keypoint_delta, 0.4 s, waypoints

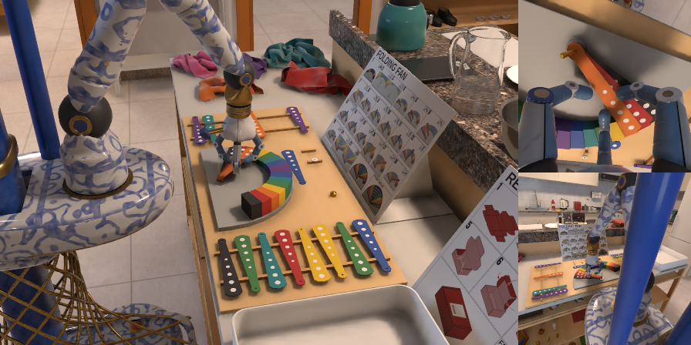R -67 739 1239, -5 100 3, 2 -3 100, 36, tips 0 -27 133, 23 13 133, -22 12 132. Base. Camera 1573, -1 52 85, 100 2 0

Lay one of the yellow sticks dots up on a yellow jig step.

R513467480503500496498499505t500499500i502501500m498502500 B500500500
